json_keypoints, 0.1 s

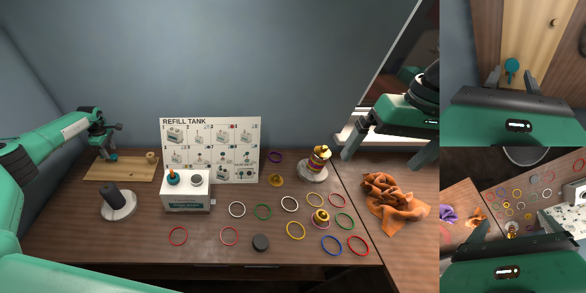R 430 -239 472, 0 0 -100, 1 100 0, 110. L 654 640 84, -1 1 -100, -99 -13 1, 52. Base. Camera 136 16 749, 69 13 -71, 18 -98 0
{"right": {"points": [429.4, -238.7, 592.4, 429.3, -303.7, 472.4, 430.3, -173.7, 472.5]}, "left": {"points": [656.0, 639.2, 203.6, 618.5, 635.8, 84.0, 690.3, 644.9, 83.1]}, "base": [0.0, 0.0, 0.000]}

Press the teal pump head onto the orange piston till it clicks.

{"right": {"points": [429.1, -238.7, 592.6, 429.0, -303.7, 472.6, 430.0, -173.7, 472.6]}, "left": {"points": [655.6, 638.5, 204.2, 619.0, 635.0, 84.4, 690.8, 644.1, 84.0]}, "base": [0.1, -0.1, 0.000]}
